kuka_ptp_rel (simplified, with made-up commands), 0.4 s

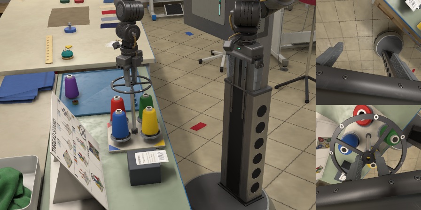R joints 101 -1 -113 91 -67 10 70, 500 -13 254, 0 0 -100, -93 -37 0, 30. L joints -14 124 11 125 -65 24 138, 367 478 412, 0 0 -100, 0 -100 0, 110. Torso joints 898. Base. Camera 1231 1393 984, -46 -76 -47, -85 53 -3

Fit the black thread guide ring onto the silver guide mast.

R: PTP_REL {A1 -1.88, A2 -0.29, A3 -0.88, A4 -0.85, A5 0.77, A6 -1.56, A7 -0.50}
R: GRIP(0.4)
L: PTP_REL {A1 0.08, A2 -0.02, A3 -0.01, A4 0.09, A5 -0.02, A6 -0.01, A7 0.05}
